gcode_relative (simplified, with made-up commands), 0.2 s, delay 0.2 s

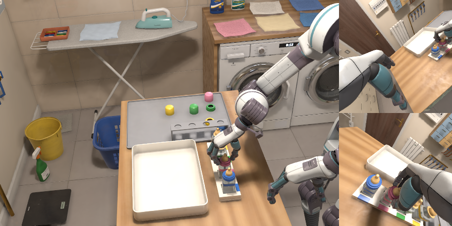R 592 -88 119, -1 1 -100, 95 -32 -1, 45, tips 13 25 152, 31 90 155, 6 91 154. L 599 354 352, 1 0 -100, -87 50 0, 119, tips 21 14 152, 30 -130 154, 6 -130 154. Base. Camera 1194 942 1268, -27 -75 -60, -92 38 -6

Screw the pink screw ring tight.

T1 G91 G1 X0.0 Y0.0 Z0.0 A0.0 B0.0 C0.0 S55.9
T1 M100 (thumb) 3.1 -5.5 0.0
T1 M100 (index) -0.4 4.7 0.0
T1 M100 (middle) 0.0 3.9 0.0
